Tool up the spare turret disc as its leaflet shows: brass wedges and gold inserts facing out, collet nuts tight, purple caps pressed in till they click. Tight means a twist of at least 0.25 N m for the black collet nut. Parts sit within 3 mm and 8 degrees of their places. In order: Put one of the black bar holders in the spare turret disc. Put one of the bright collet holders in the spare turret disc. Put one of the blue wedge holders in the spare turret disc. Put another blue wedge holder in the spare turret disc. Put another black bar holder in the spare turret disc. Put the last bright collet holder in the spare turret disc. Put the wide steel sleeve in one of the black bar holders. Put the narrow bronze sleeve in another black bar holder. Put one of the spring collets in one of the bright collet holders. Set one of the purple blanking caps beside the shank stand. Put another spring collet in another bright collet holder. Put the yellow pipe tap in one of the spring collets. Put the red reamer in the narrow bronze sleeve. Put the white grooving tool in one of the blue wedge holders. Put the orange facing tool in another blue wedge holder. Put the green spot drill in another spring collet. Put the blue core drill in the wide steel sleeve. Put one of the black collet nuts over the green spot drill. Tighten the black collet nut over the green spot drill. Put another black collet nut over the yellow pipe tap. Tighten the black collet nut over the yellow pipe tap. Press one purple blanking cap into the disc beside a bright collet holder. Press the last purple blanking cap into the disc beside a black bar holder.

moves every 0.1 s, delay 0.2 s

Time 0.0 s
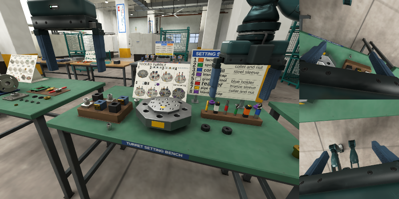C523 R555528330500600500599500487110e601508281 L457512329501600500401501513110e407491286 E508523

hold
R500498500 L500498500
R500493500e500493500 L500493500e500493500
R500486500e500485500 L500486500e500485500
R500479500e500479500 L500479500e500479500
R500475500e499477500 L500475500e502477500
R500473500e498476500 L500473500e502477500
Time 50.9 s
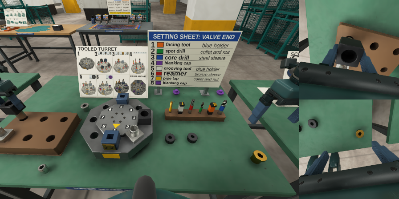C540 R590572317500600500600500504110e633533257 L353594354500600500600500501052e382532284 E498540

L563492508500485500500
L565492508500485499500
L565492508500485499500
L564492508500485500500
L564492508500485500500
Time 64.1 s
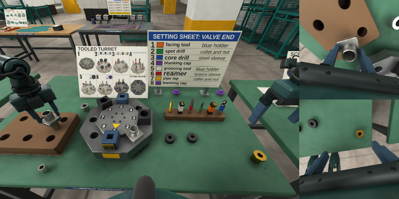C540 R590572317500600500600500504110e632533258 L399596340500600500576500565043e374528271 E498540

hold
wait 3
L500495500
L500489500
L500478500
L501468500
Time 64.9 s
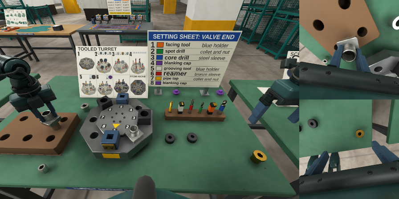C540 R590572317500600500600500504110e632533257 L399596340500600499576501565032e374528271 E498540

L502462501
L506466501500498500500
L523479504500494500500e508488510
L542493507500490500500e514488520
L556502510500487501500e520489528
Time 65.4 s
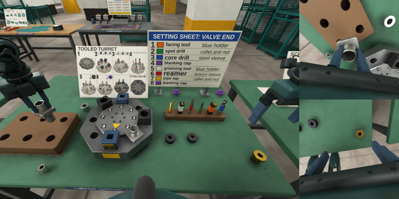C540 R590572317500600500600500504110e632533258 L401581341500600499574500567032e375523272 E498540

L560505510501486500500e524491532
L557506509501486500500e525492530
L550505508500487500500e525493527
L537503506500491500500
L523501504500494500500
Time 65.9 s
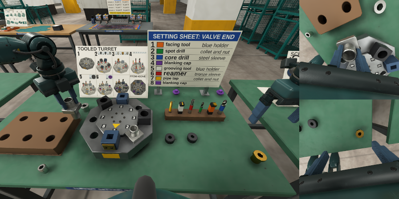C540 R590572317500600500600500504110e632532258 L429584346500600500557500582031e387519287 E498540

L510499502
L503498500
hold
hold
L500502500
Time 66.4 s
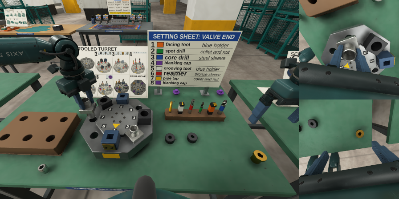C540 R590572317500600500600500504110e632532258 L438585347500600499550501586031e391518291 E498540

L500507500501501500500
L500510500
L500510500
L500513499
L500516500
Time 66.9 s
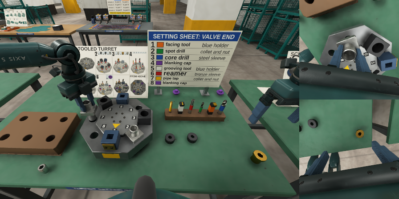C540 R590572317500600500600500504110e632532258 L438589348500600500551500586031e390520291 E498540

L500520500
L500518500
L500513500
L501512500
L501505500
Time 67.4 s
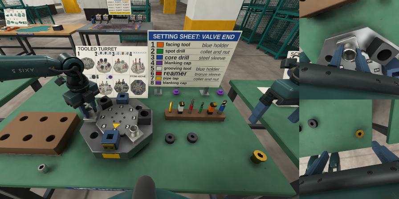C540 R590572317500600500600500504110e632533258 L437599348500600500551500586031e391524293 E498540

hold
L500500500500499499500
hold
L500502500500499499514
L501501500500499500513
L500500500
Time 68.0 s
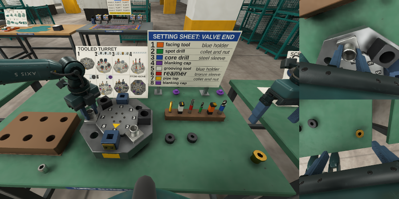C540 R590572317500600500600500504110e632533258 L437600348500600501551500586031e390525293 E498540

hold
L499498500
L500493500
L500486500
L500475498500501500500
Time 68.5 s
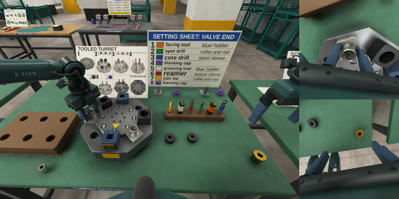C540 R590572317500600500600500504110e632533258 L437600348500600501551500586044e390525293 E498540

L496467495500502500500e495484490
L484469483500507500500
L472477470499512500500
L464483461499516500500
L461486458500518500500
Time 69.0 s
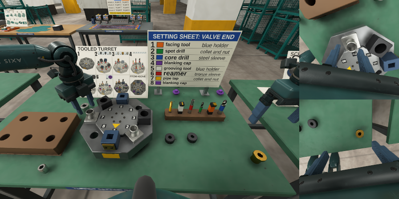C540 R590572317500600500600500504110e632533258 L433586343500600501557500582044e384519284 E498540

L460487456500518500500
L460487456499518500500
L463488460499517500500
L468489465499515500500
L476492475499510501500
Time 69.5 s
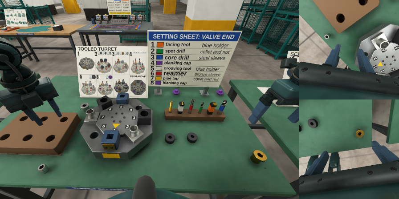C540 R590572317500600500600500504110e632533258 L413579321501600501579499561044e368527257 E498540

L485495484499506501500
L493498493
L498499498499501500500
hold
hold
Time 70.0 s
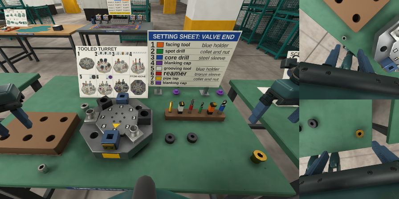C540 R590572317500600500600500504110e632533258 L404576311500600500587500549044e366532248 E498540

hold
B500499493
B500496482
B500493468
L501500500 B500491456
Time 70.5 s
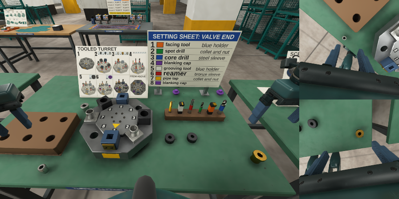C540 R590572317500600500600500504110e633532256 L405576311500600500587500549044e367532249 E498540

B499489445
B499486436
B499485429
B500484425
B500484422
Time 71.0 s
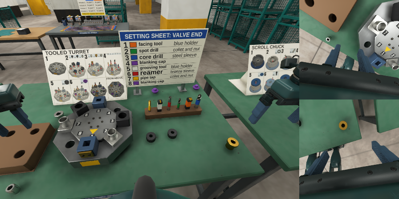C540 R590572317500600500600500504110e634533254 L405576311500600500587500549044e368532252 E498540

B499484422
B499484425
B499485431
B500487438
B500489446
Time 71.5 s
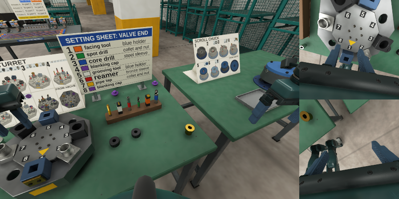C540 R590572317500600500600500504110e634533254 L404576311500600500587500549044e367532251 E498540

B500491457
B500494470
B500497483
hold
hold
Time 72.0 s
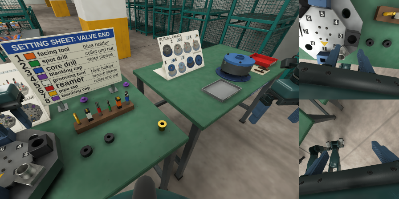C540 R590572317500600500600500504110e632533257 L404576311500600500587500549044e366532248 E498540

hold
hold
hold
E507500
E529500
E561500
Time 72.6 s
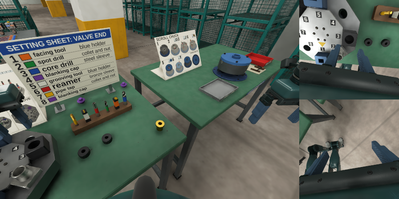C540 R590572317500600500600500504110e632533258 L404576311500600500587500549044e366532248 E498540

E594500
E615500
E621500
E607500
E577500
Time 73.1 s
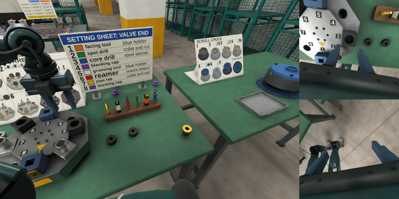C540 R615572276500600500594500465110e631533205 L441576342500600500599500512044e382532298 E521540

hold
hold
hold
hold
hold
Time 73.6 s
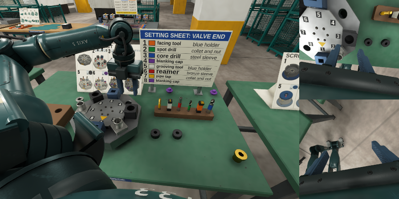C540 R623572237500600500577500436110e615533164 L480576355500600500598500479044e409532333 E540540

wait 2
L494502503500500500515
L485504508500499500500
L471506515
L459509521500498500500
L450512526500498500500
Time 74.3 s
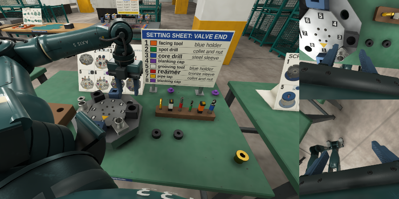C540 R623572236500600500577500436110e614533163 L476577357500600500598500480059e406536330 E540540

L446513529500498500500
L444513530500498500500
L443513530501497501500e488516482
L443512530501497501500e492514487
L444512530501498500500
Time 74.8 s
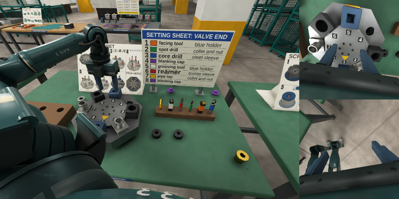C540 R623572236500600500577500436110e615532163 L448583371500600499599499483059e396545319 E540540

L444513530500498500500
L444513530501497501500
L444513531501497501500
L446514530
L456519525501498500500e507496511
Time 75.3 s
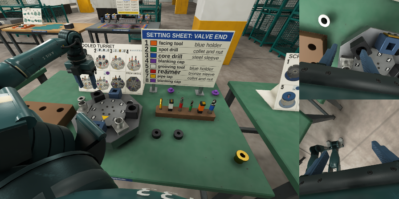C540 R623572236500600500577500436110e615533163 L418590386500600499599500488059e395547317 E540540

L468526519
L482532512
L493535505
L499529502
L501519501
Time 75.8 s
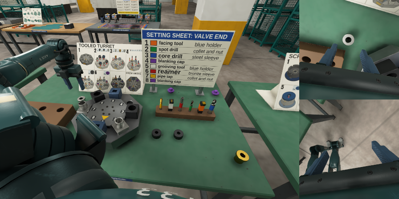C540 R623572236500600500577500436110e615533163 L400603395500600499600499491059e397545321 E540540

L501508501
hold
L500500500
hold
L500502500
L501508500
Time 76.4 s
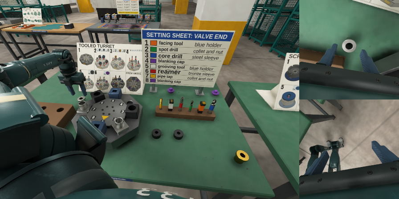C540 R623572236500600500577500436110e615532163 L400610395500600500600500490059e397544321 E540540

L500516499
L500519499
L500517499
L501509500
L500503500
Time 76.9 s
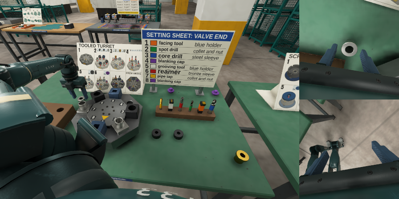C540 R623572236500600500577500436110e615532163 L400617395500600500600500491059e398544322 E540540

hold
L500500500500500500460
L500500500500500500460
L500500500500500500460
L500500500500500500460
L500500500500500500490
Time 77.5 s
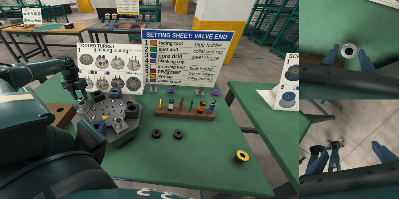C540 R623572236500600500577500436110e615532163 L400618395500600500600500490042e399544323 E540540

L500500500500500500490
L500500500500500500490
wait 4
L500494500
L500487500
L501475500
L501464500
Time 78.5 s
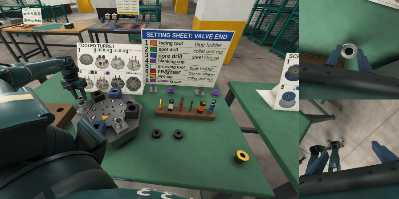C540 R623572236500600500577500436110e615532163 L400616395500600500600500491040e398544322 E540540

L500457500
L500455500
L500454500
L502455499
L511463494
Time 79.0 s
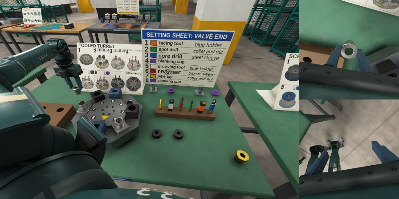C540 R623572236500600500577500436110e615532163 L400594395500600500600500491040e397544320 E540540

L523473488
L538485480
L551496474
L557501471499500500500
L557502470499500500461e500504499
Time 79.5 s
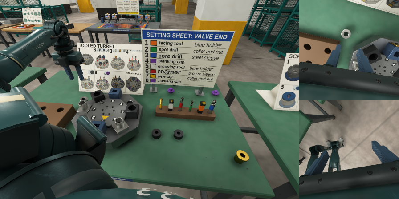C540 R623572236500600500577500436110e615532163 L416582388500600501600500491039e395544318 E540540

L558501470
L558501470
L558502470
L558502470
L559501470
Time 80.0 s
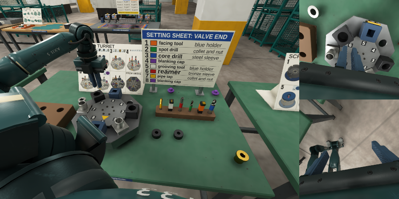C540 R623572236500600500577500436110e615532163 L446582373499600501600501491003e396544319 E540540

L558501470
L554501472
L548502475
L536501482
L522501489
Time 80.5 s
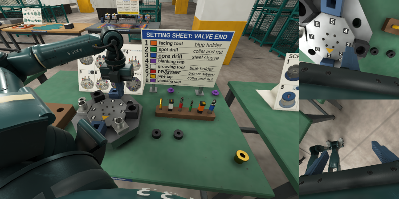C540 R623572236500600500577500436110e615533163 L474582358499600501600501491000e406537331 E540540

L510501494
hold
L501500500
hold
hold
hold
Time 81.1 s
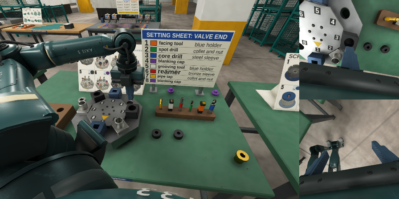C540 R623572236500600500577500436110e615532163 L480582355500600500600500491000e409535333 E540540

L494501503500500500540
L486502507500500500540
L472504514500500500540
L460506520500500500540
L451508525500500500540
Re501500500 L446508527500500500532e480516476
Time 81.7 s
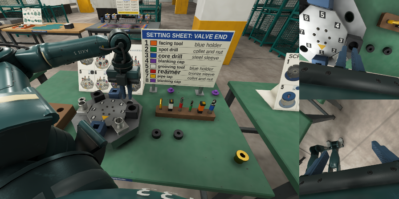C540 R623572236500600500577500436110e614533163 L472584359500600500600500491023e403539328 E540540

L444508528e483516478
L445508528e487514481
L444509528
L445508529
L444508529
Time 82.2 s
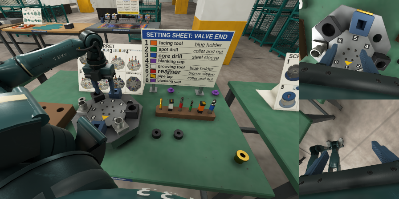C540 R623572236500600500577500436110e615532163 L443588373501600500600499491059e394546317 E540540

L444508528
L445509528
L448510528e505499507
L458516523
L470524517
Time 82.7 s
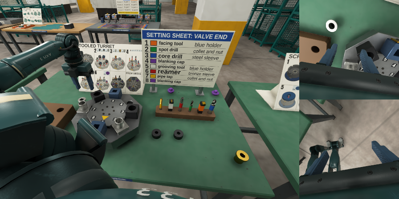C540 R623572236500600500577500436110e615533163 L413593388500600499600500491059e394545317 E540540

L484532509
L495534504
L500527502
L501517501
L500508500
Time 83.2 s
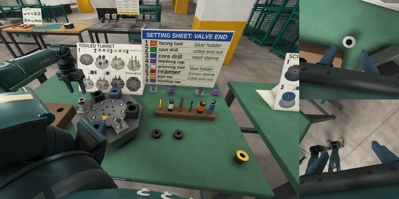C540 R623572236500600500577500436110e615533163 L402607393500600499600500490059e396544319 E540540

L500503500
hold
hold
L501508500
L501516499
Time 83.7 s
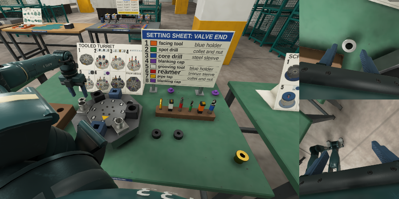C540 R623572236500600500577500436110e615533163 L402611393500600500600500490059e396544320 E540540

L500518499
L500515500
L500509500
hold
hold
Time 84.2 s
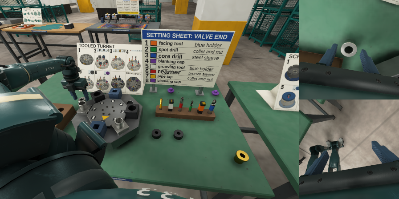C540 R623572236500600500577500436110e615533163 L402618393500600500600500490059e397544321 E540540

L499500500500500499460
L500500501500500499460
L500500501500500500460
L500500500500500500460
L500500499500500500490
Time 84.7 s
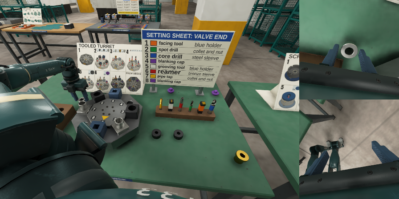C540 R623572236500600500577500436110e615533163 L402618393500600500600500490043e397543321 E540540

L500500499500500500490
L500500500500500500490
hold
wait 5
L500494500
L500487500
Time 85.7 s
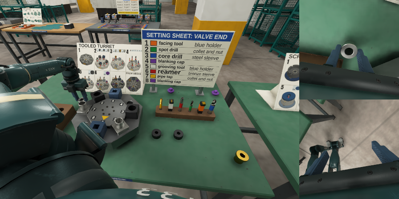C540 R623572236500600500577500436110e615533163 L402618393500600500600500491041e397544321 E540540

L500475500
L500465500e497505496
L500458500
L501456500
L500455500
